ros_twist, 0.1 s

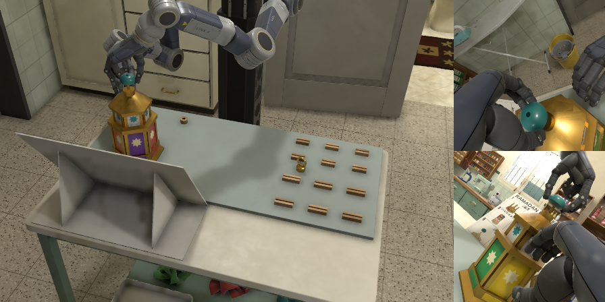R 491 -139 983, 56 41 -72, 58 42 69, 50, tips 14 15 124, 21 79 125, 4 79 125, -12 80 122, -27 82 109. L 586 -81 1111, -1 -1 -100, -31 95 -1, 35, tips 16 -22 124, 23 -72 125, 6 -72 125, -10 -42 56, -22 -42 51. Base. Camera 1598 583 1813, -73 -27 -63, -35 94 1

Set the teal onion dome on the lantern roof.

right_twist: {linear: {x: 0.000, y: 0.000, z: 0.000}, angular: {x: 0.00, y: 0.00, z: 0.00}}
right_gripper: {position: 0.050}
right_thumb: {thumb_x: 0.000, thumb_y: 0.000, thumb_z: 0.000}
right_index: {index_x: 0.000, index_y: 0.000, index_z: 0.000}
right_middle: {middle_x: 0.000, middle_y: 0.000, middle_z: 0.000}
right_ring: {ring_x: 0.000, ring_y: 0.000, ring_z: 0.000}
right_little: {little_x: 0.000, little_y: 0.000, little_z: 0.000}
left_twist: {linear: {x: 0.003, y: 0.002, z: -0.043}, angular: {x: 0.00, y: 0.00, z: -0.20}}
left_gripper: {position: 0.020}
left_thumb: {thumb_x: 0.000, thumb_y: 0.000, thumb_z: 0.000}
left_index: {index_x: 0.000, index_y: 0.000, index_z: 0.000}
left_middle: {middle_x: 0.000, middle_y: 0.000, middle_z: 0.000}
left_ring: {ring_x: 0.000, ring_y: 0.000, ring_z: 0.000}
left_little: {little_x: 0.000, little_y: 0.000, little_z: 0.000}
cmd_vel: {linear: {x: 0.000, y: 0.000}, angular: {z: 0.00}}
